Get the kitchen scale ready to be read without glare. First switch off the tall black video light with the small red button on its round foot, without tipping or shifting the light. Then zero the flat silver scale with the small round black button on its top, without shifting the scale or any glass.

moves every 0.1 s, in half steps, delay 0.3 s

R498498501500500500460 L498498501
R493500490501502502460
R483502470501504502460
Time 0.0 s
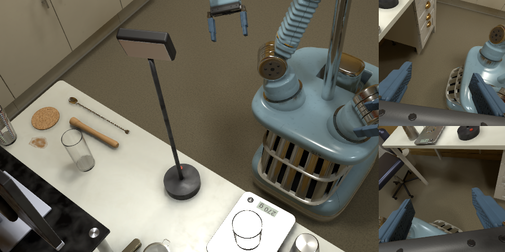C552 R505767542504556417403521510094e580757589 L591774455430562534548506587094e668761502

R471506442505506504460 L501496502
R459508419506508505460
R450508403507510507460
R446510394507512507464e467484455
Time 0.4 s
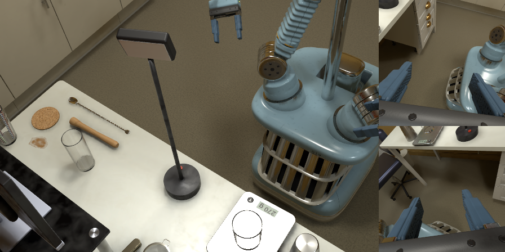C552 R504768538502556417403521512057e579756588 L591774455430562534548506587094e668761502

R443510393507512507500e464486450 L498498501
R444510392507512507500e461486449
R444510392507512507500e458488449
R444510392509512509500e456490446
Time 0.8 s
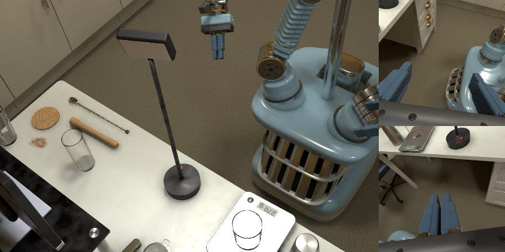C552 R494770519495561421403516519000e574754582 L591774455430562534548507587094e668761503

R443514391507512510500e454494440
R444516392507512510500e454500432
R446520394506514508500e458504424
R447522395507514507500e459512416
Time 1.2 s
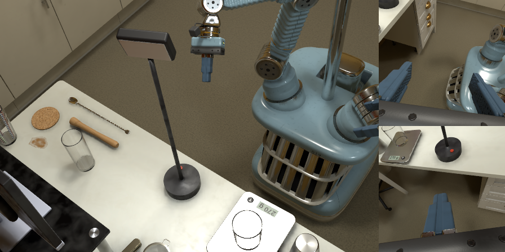C552 R485772501488565425404511525000e566751572 L591774455429562534548507587094e668761503

R451524402507512507500
R458524412506510508500
R467520430
R475516444501504504500
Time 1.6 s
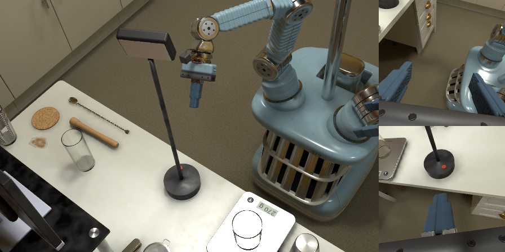C552 R474777478478569431406504534000e557752558 L591774455429562534548506587094e668761503

R483510466
hold
hold
hold
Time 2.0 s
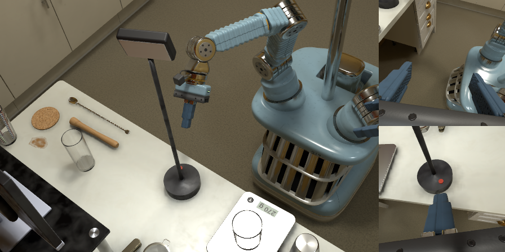C552 R468782465473570434408500538000e551755545 L591774455430562534548506587094e668761503

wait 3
R500496503
R499494506
hold
hold
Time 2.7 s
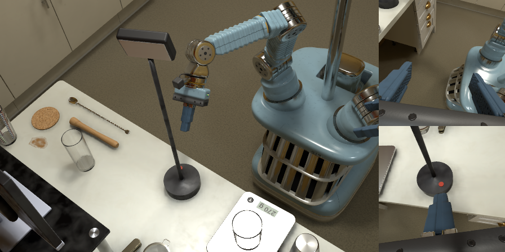C552 R467782463472569434408500538000e550756543 L591774455430562535548506587094e668761502

hold
R495506489
R490516473
R482528454
R478536442
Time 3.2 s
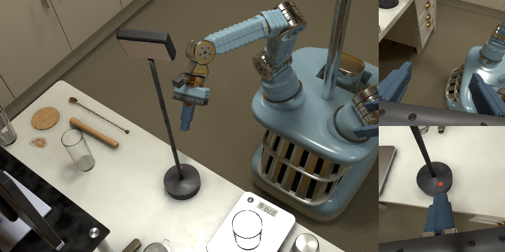C552 R467782464472569434408500538000e550756544 L591774455430562535548506587094e668761502

R475540434500500497500
R476544436
R480542445
R485538462
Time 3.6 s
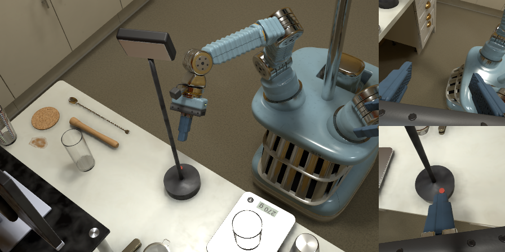C552 R464787456472570434408500538000e547759537 L591774455430562534548506587094e668761503

R492530479
R496526491
R500522497
R498522501
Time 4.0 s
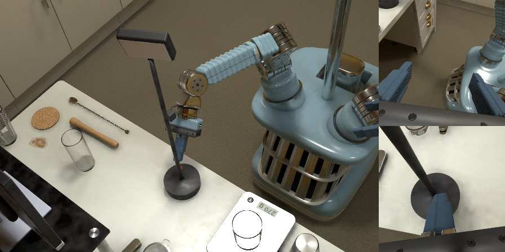C552 R460795445473570434408501538000e541764529 L591774455430562534548506587094e668762503

R500520503
R500518503
hold
R501502502
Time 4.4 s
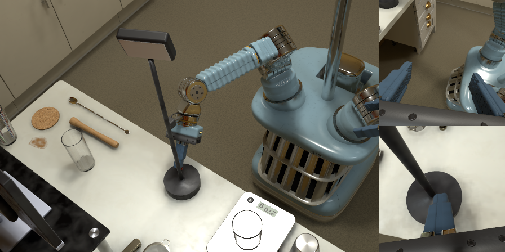C552 R460800443473570434408500538000e541765527 L591774455430562534548506587094e668762503

hold
hold
R500486503
R502468506500498500500
R509448516500494500500
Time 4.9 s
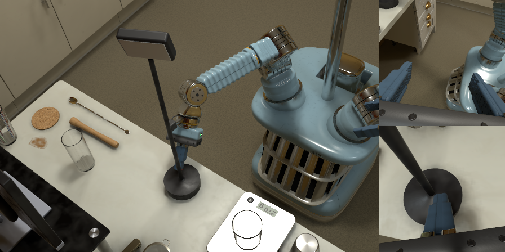C552 R460803443473570434408500538000e542765527 L591774455430562535548506587094e668761503

R522438521500488500500
R548450498500480500500
R573468467498476501500
R588488444498474501500
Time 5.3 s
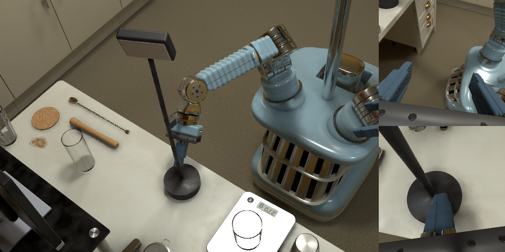C552 R461798444474570433407500537000e541764529 L591774455430562535548506587094e668762503

R591494434498474501500
R587498432499474498500
R584498435499474498500
R572498446499478498500
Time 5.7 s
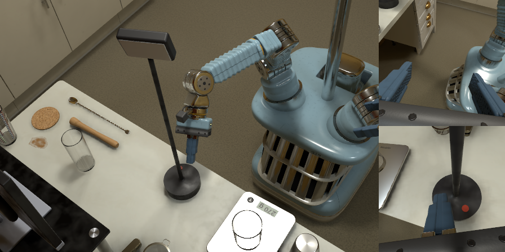C552 R473791440483570430403500523000e544762531 L591774455430562535548506587094e668761503

R556498457498484501500
R532496477498490501500
hold
R501496502
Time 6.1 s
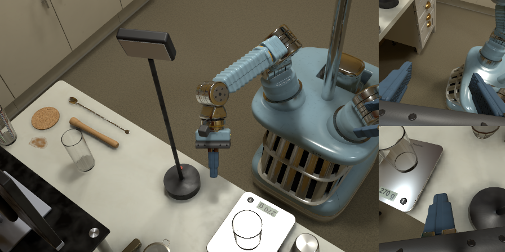C552 R488792427495570428400500507000e545765527 L591774455430562535548506587094e668761503

hold
hold
R517504493
R538510485
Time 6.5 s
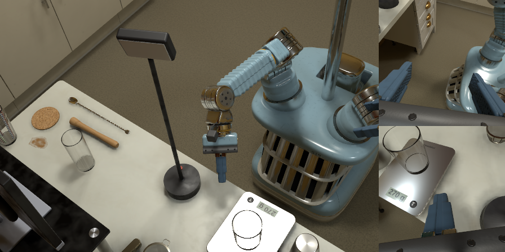C552 R493792424498569428400500503000e545766525 L591774455430562534548506587094e668761503

R563520472
R575524468
R574530469
R558530475
R537530486
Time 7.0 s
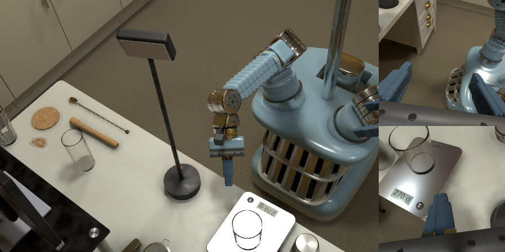C552 R497793422498569428400500503000e549767525 L591774455430562535548506587094e668761503

R520528493
R509526499
R503522500
R500520503
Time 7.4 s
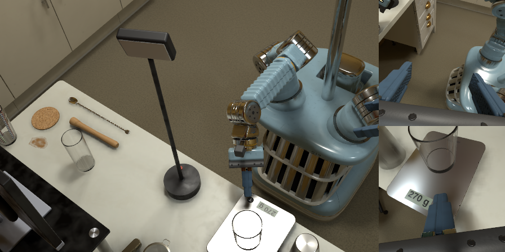C552 R510800415498569428400500503000e557769523 L591774455430562535548506587094e668761503

R498516504
R500510503
hold
hold
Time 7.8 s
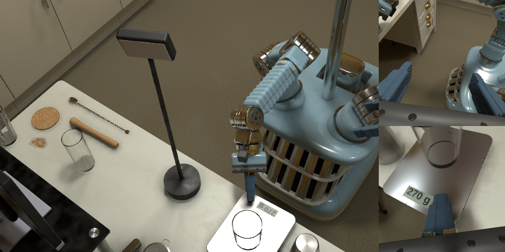C552 R512805415498569428400500503000e558770523 L591774455430562535548506587094e668761503

hold
R498486504
R499468508500500500540
R501450522500500500540
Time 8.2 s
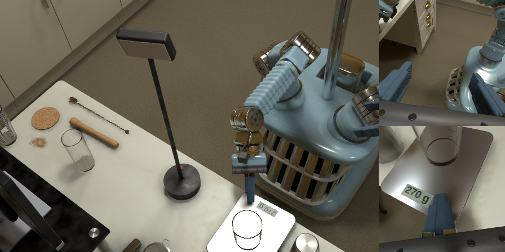C552 R512806415498569428400500503000e559770523 L591774455430562534548506587094e668761503

R501438539502500499540
R502430568502500499540
R501428590502500499540
R503436594500500500540
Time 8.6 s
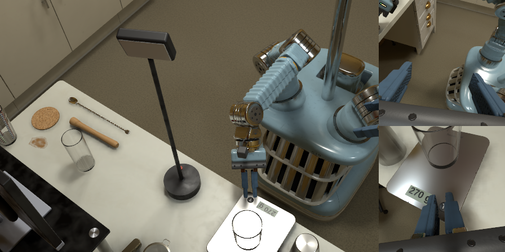C552 R511801417498569428400500503022e558769524 L591774455430562535548506587094e668761502

R502446585503500500536
R502458568
R501468553
R501480532
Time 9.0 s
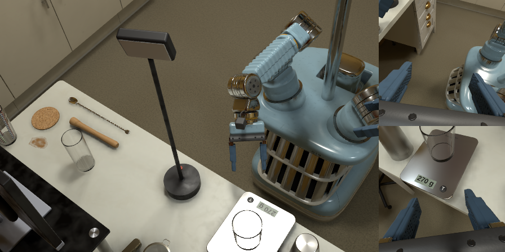C552 R512788433498569428400500503079e561761536 L591774455430562535548506587094e668761502

hold
hold
hold
hold
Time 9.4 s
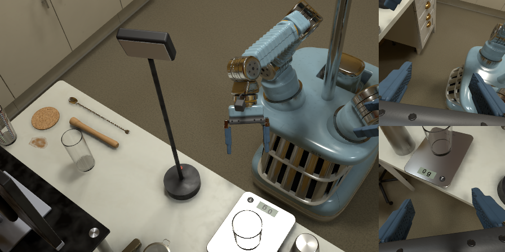C552 R512783441498570429400500503094e563757544 L591774455430562535548506587094e668761502

hold
hold
hold
hold
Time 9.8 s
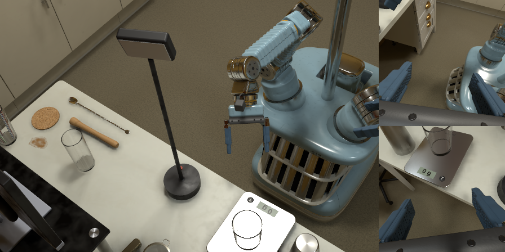C552 R512783441498570429400500503094e563757544 L591774455430562535548506587094e668761502

hold
hold
hold
hold
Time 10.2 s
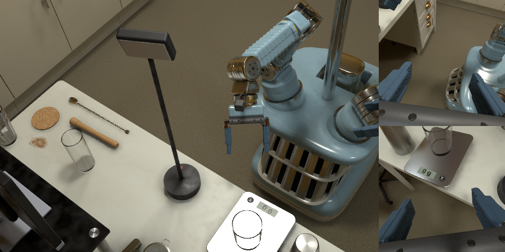C552 R512783441498570429400500503094e563757544 L591774455430562535548506587094e668761502

done
